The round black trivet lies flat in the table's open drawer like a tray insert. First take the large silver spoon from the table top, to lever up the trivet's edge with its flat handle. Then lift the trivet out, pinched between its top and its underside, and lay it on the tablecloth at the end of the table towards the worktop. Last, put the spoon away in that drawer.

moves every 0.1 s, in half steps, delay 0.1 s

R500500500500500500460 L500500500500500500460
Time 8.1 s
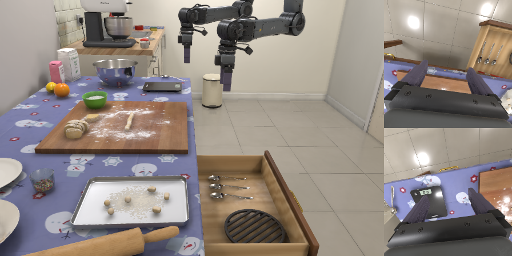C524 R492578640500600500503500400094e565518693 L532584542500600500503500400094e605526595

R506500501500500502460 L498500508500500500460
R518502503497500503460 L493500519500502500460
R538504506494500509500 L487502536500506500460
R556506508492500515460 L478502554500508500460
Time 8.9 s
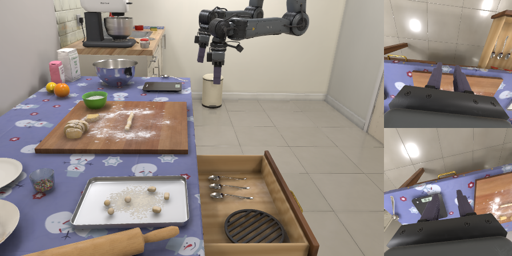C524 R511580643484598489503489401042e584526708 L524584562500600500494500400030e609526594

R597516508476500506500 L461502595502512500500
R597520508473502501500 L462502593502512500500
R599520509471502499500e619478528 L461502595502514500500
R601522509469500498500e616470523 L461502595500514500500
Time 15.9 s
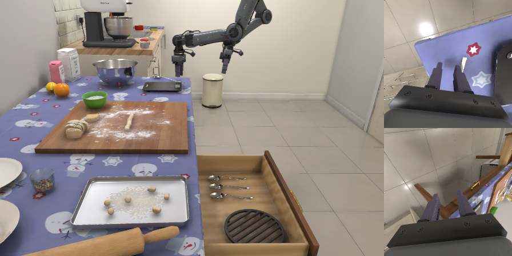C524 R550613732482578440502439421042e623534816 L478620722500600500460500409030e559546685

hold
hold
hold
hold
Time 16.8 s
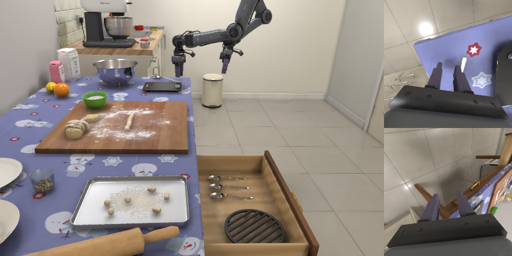C524 R550613732482578440502439421042e623534816 L478620722500600500460500409030e559546685

L469500484500498500500
L463500482
L463500482500498500500
L472500487
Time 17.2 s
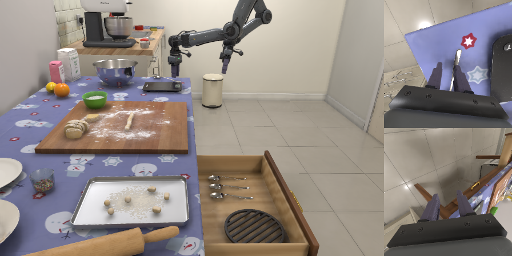C524 R550613732482578440502439421042e623534816 L471620719500600500461500408030e553544686

L484500492
L493500496
hold
hold
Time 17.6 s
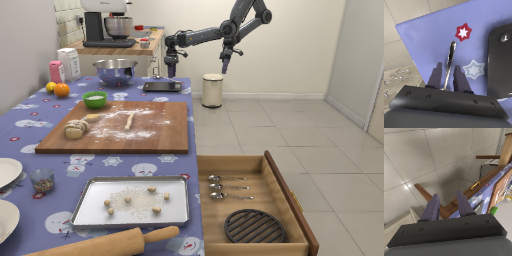C524 R550613732482578440502439421042e623534816 L467620717500600500461500408030e549542686

hold
L500504500
L502508499
L502512499
L504518499
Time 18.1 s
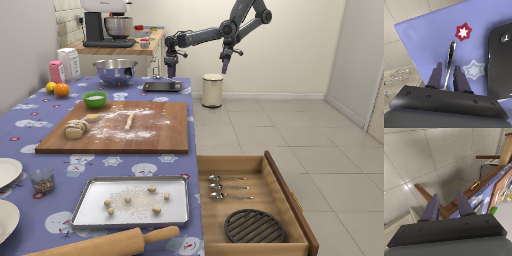C524 R550613732482578440502439421042e623534816 L467621717500600500461500408030e549542686

L502520499
L502518499
L502514499
L502508499
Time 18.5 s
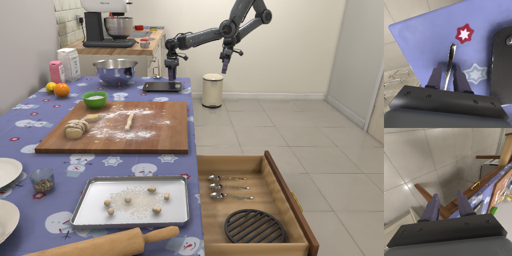C524 R550613732482578440502439421042e623534816 L468625716500600500461500408030e549542686

hold
hold
L500502500500500500470
hold
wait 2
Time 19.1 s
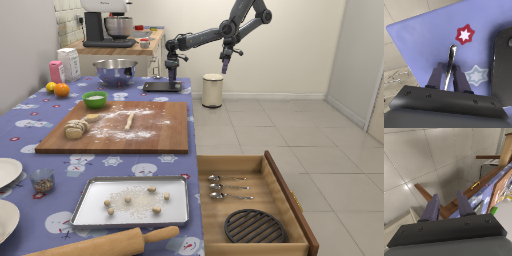C524 R550613732482578440502439421042e623534816 L468626716500600500461500408030e549542686

hold
hold
hold
hold
R505500497498500500500 L502492500
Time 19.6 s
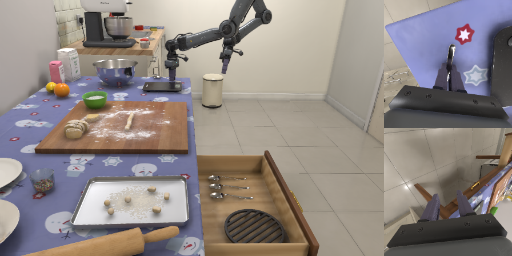C524 R550613732482578440502439421042e623534816 L468626716500600500461500408011e549542686

R508502492 L504480501
R516506486494500500500 L508464500500502500500
R521506481490500499500 L519456499501506502500
R529508476490500499500 L541458500503512505500
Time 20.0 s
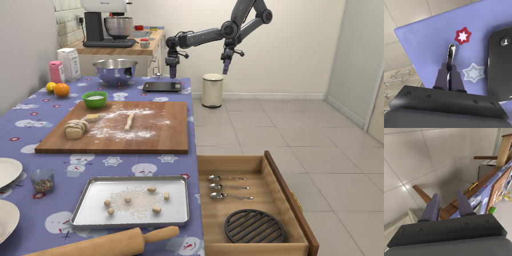C524 R553614729482575437502436423042e624534816 L469620716500600500460500408011e551543686

R534510472488500499500 L564466500504516507500
R537510468488500499500 L584478501506522510500
R535510470488500499500 L597490500508528510500
R534510472488500499500 L603496501510530511500
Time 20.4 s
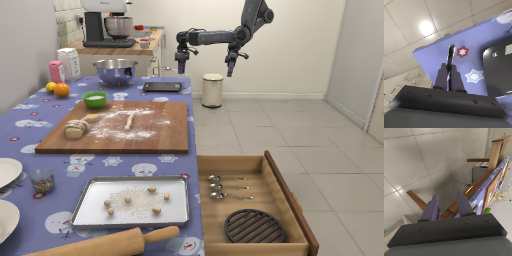C524 R560616723483570430501430429042e625533814 L485613716493600505447501415011e568548680

R532510471486500498500 L603498501510528511500
R532508471486500498500 L603502501510528511500
R532508471488500499500 L601510501508528510500
R534510472488500499500 L601518501508526508500
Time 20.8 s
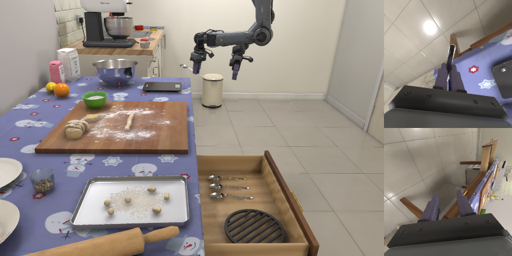C524 R567618716483562424501423437042e626533812 L507613716487598514429501429011e594549673

R532510471488500499500 L601526501510524509500
R527508474490500499500 L600530503511524507500e585468468
R524506477490500499500 L598530502511524507500
R518504486492500500500 L588528502509522506500
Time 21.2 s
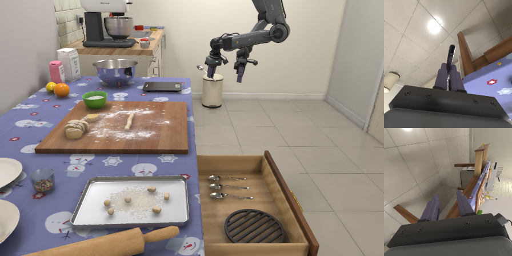C524 R574620710484556419500418443042e626533809 L530619717485596523417501444011e613543665

R510504492 L576524501507518506500
R503502495 L551518501505512503500
L532512502506508501500
L514504502
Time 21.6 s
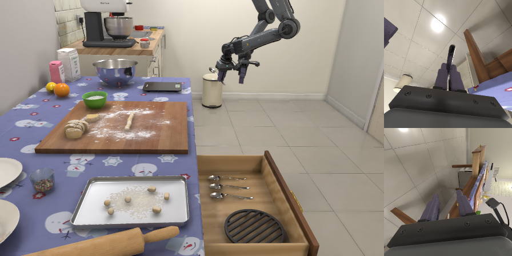C524 R576621708484553417500416446042e626534808 L544624717485594530411500454011e622537656

L504500499
hold
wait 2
B500503500
B500507500
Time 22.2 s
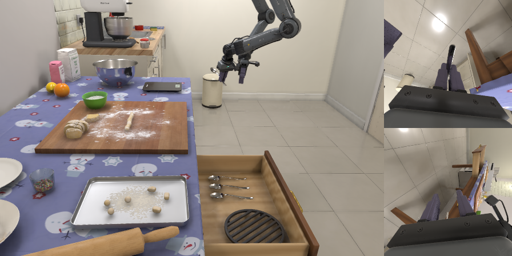C524 R576621709484554417500416446042e626534808 L546624717485594531411500455011e623536656

B501511500
B502516500
B502521500
B502525500
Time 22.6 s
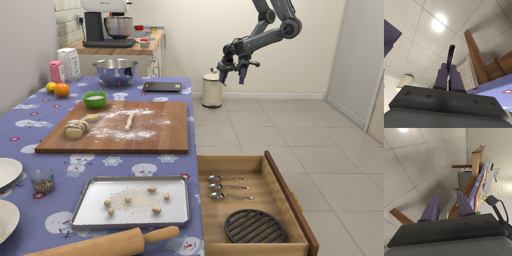C524 R576621704484554417500416446042e626534803 L545624713485594531411500455011e623536651

B502529501
B502533501
B503537500
L500500498 B504541500
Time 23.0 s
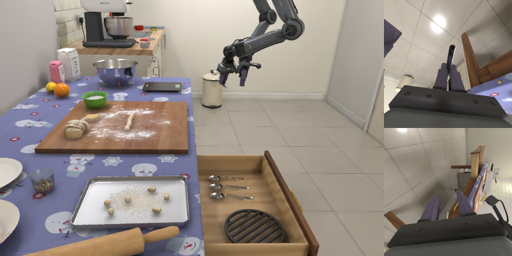C524 R575621692484554417500416446042e625534791 L545624700485594531411500455011e623536638

B504545500
B504549501
B504552501
B504555500
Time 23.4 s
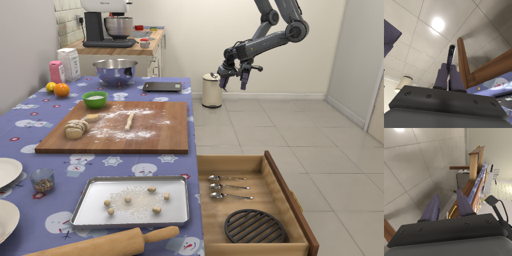C524 R574621669484554417500416446042e624534765 L544624677485594531411500455011e622536613

B504558500
B505561501
B505563501
B505566500
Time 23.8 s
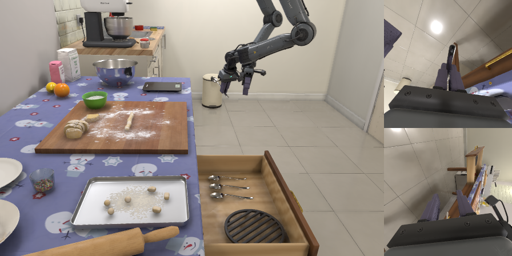C524 R573621646484554417500416446042e623534746 L543624654485594531411500454011e621536593

B505567500
B506569501
B506571501
B506572501
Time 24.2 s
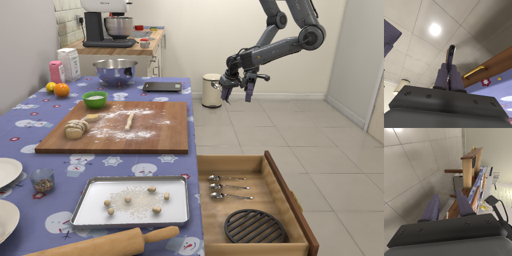C524 R572621616484554417500416446042e622534716 L542624625485594531411500454011e620536563

B506573501
B506573501
B506574500
B506574500
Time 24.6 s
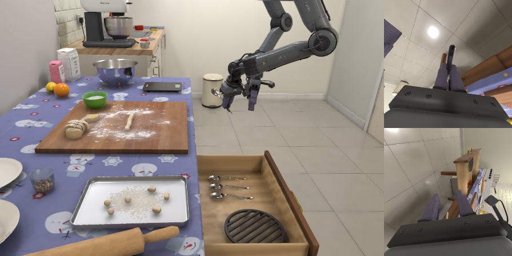C524 R571621584484554417501416446042e620534684 L540624592485594531411500454011e619536531

B505574501
B505573501
B506572501
B506570500
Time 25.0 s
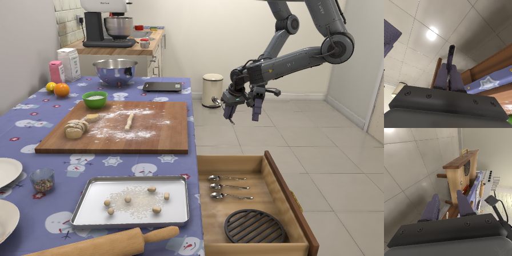C524 R570621551484554417501416446042e619534651 L539624559485594531411500454011e618536498

B506570500
B505568501
B505566501
B505564501
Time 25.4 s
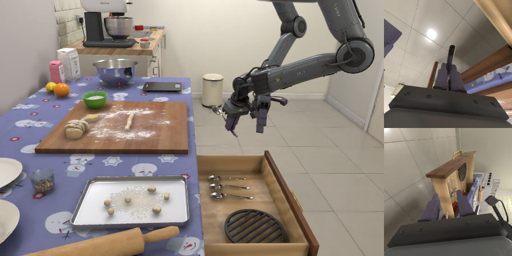C524 R569621520485554417501416446042e618534620 L538624528485594531411500454011e617536468

B505561500
B505559500
B505556501
B504553501
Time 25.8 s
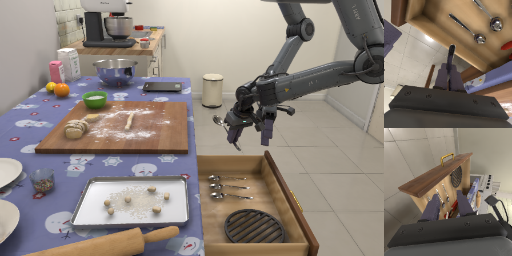C524 R568621492485554417501416446042e617534592 L537624500484594531411500454011e616536440

B504549500
B503545500
B503542501
B503539501
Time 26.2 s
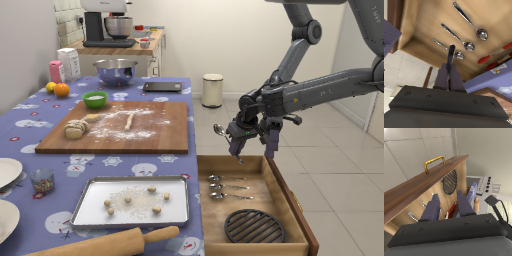C524 R567621470485554417501416446042e616534570 L536624478484594531411500454011e615536418

B503534500
B503530500
B502526500
B501521500
